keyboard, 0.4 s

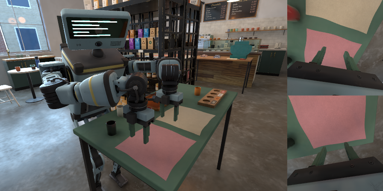R -27 344 484, -1 100 0, 77 0 -64, 57. L 109 338 630, 1 100 0, 79 -1 -61, 58. Base. Camera 437, -1 34 94, 100 3 0

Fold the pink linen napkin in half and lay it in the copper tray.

R> d5 f27 s1 L> d1 f31 s3 e3
